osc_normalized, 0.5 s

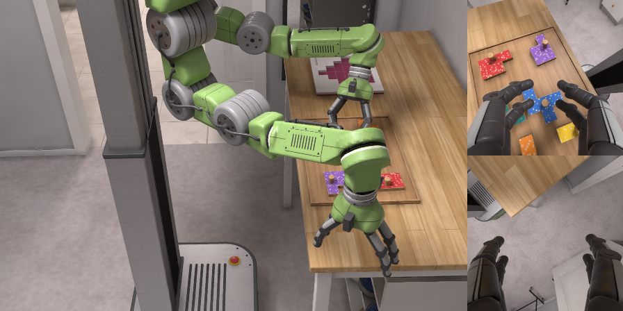R 426 -541 1068, 4 0 -100, 83 -56 3, 126, tips 18 -74 147, 18 74 147, -18 74 147, -18 -74 147. L 487 -42 985, -22 -52 -83, -92 39 0, 37, tips 18 26 147, 18 -26 147, -18 -26 147, -18 26 147. Base. Camera 231 -1286 1923, -4 78 -63, 100 1 -4

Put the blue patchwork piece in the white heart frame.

[0.000, 0.000, 0.000, 0.000, 0.000, 0.000, -1.00, 0.000, 0.000, 0.000, 0.000, 0.000, 0.000, 0.000, 0.000, 0.000, 0.000, 0.000, 0.000, 0.002, 0.000, -0.011, 0.000, 0.000, 0.000, 0.42, 0.000, 0.000, 0.000, 0.000, 0.000, 0.000, 0.000, 0.000, 0.000, 0.000, 0.000, 0.000, 0.000, 0.000, 0.000]
